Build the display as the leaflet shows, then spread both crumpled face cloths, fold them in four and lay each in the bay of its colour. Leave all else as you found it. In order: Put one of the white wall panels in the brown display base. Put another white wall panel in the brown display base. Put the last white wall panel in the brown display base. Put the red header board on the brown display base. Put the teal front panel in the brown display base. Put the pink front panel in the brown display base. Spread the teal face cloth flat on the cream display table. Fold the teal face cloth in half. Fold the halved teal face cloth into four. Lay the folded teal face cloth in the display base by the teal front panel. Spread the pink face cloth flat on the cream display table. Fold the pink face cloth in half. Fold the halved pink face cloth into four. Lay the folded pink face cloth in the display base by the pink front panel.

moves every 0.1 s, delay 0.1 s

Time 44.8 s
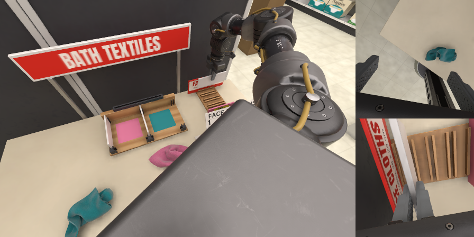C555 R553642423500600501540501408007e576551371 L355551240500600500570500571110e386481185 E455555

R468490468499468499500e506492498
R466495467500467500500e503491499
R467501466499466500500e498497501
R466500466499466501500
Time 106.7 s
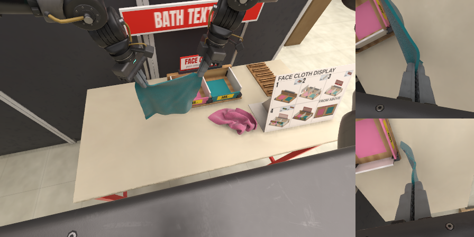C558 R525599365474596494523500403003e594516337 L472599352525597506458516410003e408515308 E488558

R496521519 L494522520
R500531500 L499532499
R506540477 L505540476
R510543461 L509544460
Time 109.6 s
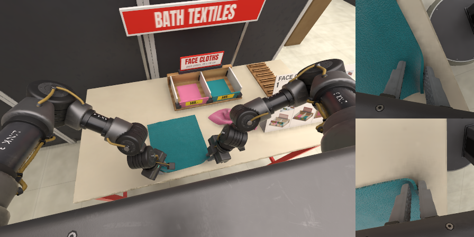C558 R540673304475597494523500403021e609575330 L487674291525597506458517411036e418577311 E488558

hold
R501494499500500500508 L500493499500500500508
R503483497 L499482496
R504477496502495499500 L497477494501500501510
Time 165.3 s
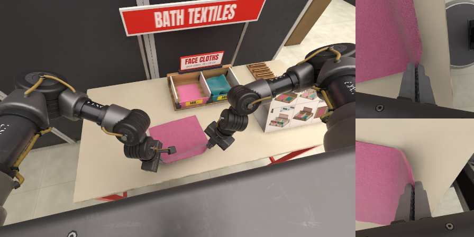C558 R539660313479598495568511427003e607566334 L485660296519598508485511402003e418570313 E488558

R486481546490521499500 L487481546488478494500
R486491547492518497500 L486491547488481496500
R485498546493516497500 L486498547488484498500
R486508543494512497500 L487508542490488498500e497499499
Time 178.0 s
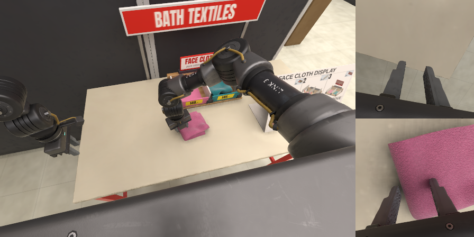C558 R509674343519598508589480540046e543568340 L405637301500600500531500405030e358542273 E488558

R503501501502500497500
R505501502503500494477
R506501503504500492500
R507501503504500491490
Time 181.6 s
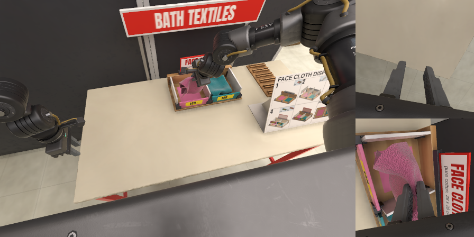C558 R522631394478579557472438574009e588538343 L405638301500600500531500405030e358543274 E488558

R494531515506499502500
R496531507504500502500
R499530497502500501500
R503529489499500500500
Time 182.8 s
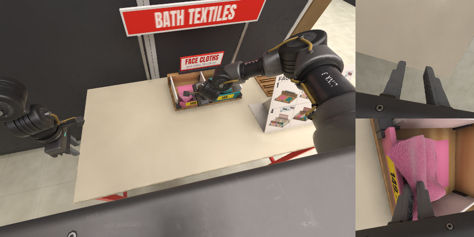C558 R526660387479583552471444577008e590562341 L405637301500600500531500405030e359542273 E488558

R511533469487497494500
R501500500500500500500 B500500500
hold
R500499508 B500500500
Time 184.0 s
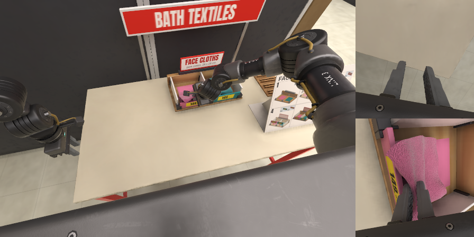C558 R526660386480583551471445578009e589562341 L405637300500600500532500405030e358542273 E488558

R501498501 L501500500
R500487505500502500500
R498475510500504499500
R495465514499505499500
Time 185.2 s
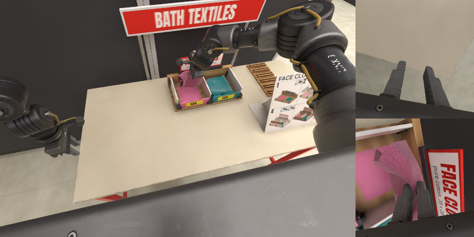C558 R521633408486581557480441578009e580547345 L405637301500600500531500405030e358542273 E488558

R494516526507500502500
R496525517506500502500
R499529508505500501500
R501530497502500501500
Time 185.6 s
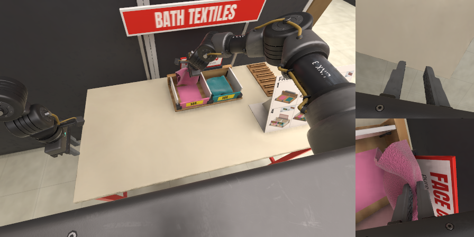C558 R518639419485576564482435573009e574553345 L405637301500600500531500405030e358542273 E488558

R503528488499500500500
R505527481497500500500
R506529476496500499500
R506530474493500499500
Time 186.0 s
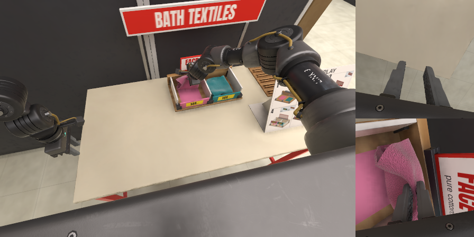C558 R519651414485577562481436575009e574560344 L405637301500600500531500405030e358542273 E488558

R506530473491501498500
R506528474489501498500
R505525476489500498500
R505521479489500498500
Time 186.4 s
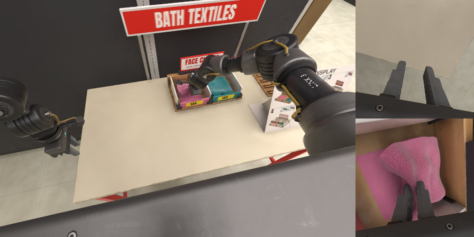C558 R521661405487583554480444581009e575565343 L405637301500600500531500405030e358542273 E488558

R505518481491500498500
R503510488494500498500
hold
R500500500
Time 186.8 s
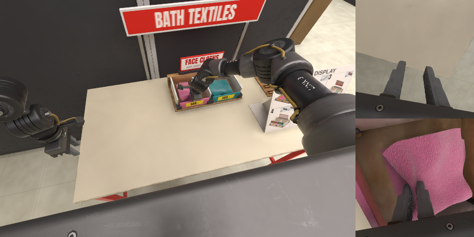C558 R523668397489589544478455587009e574568343 L405637301500600500531500405030e358542273 E488558

hold
hold
hold
R500500499499500500526
hold
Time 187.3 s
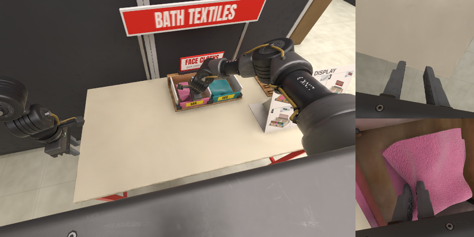C558 R523668398490589544478455587008e574568343 L405637301500600500531500405030e358542273 E488558

hold
hold
R500497500
R501485499
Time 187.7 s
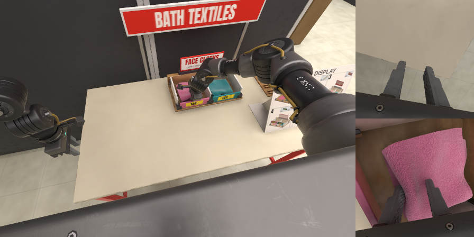C558 R523668397490590543478456587035e573568343 L405637301500600500531500405030e358542273 E488558

R501471497
R502457493
R503452486e518462503
R507458474
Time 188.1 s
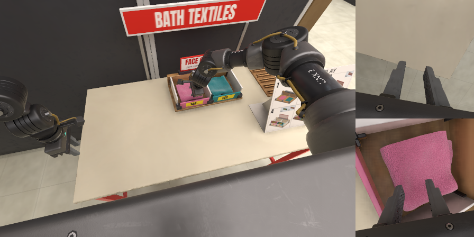C558 R524656395489590543478456587034e577561344 L405637301500600499531500405030e358542273 E488558

R510469462499500499503
R516480455497500499500
R523486453495500499508
R532492452490500498500
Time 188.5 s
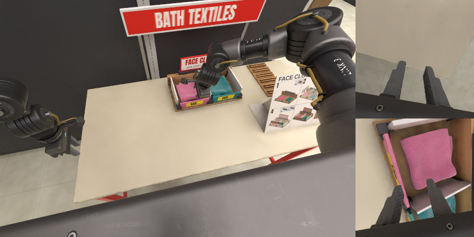C558 R527645383490590542478457587038e587550343 L405638301500600500531500405030e358542274 E488558

R539494451486500497507
R546493450484500496500
R549493448482500495507e536485485
R550493446481501495500e537487483
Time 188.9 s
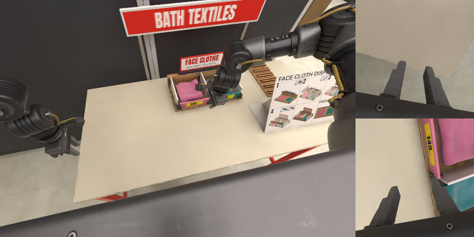C558 R545641361494597525476474594056e600545339 L405638301500600499531500405030e358542273 E488558

R548494448482500495504e535490482
R541495455485500496500e530493483
R531496467488500497500e521493487
R517497482e510497493
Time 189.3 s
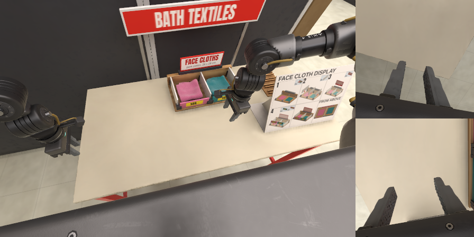C558 R562638342499600504476496597060e614540332 L405637301500600500532500405030e358542274 E488558

hold
hold
R500500500499500500500
hold
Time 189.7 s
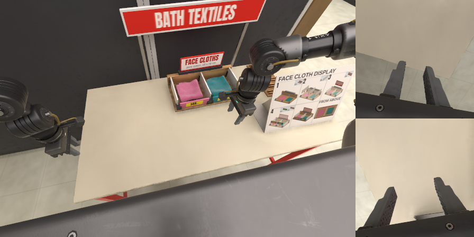C558 R565638339500600500476500597060e617540330 L405637301500600500531500405030e358542273 E488558

hold
hold
hold
hold
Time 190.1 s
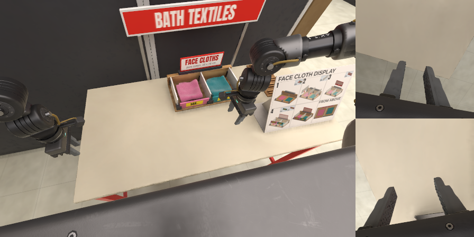C558 R565638339500600499476501597060e617540330 L405637301500600500531500405030e358542274 E488558

hold
hold
hold
hold
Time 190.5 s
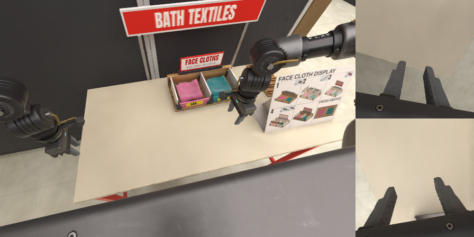C558 R565638339500600499476501597060e618540330 L405637301500600500531500405030e358542273 E488558

hold
hold
hold
hold
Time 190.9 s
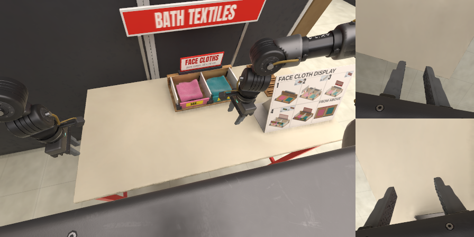C558 R565638339500600499476501597060e617540330 L405637301500600500531500405030e358542274 E488558

done
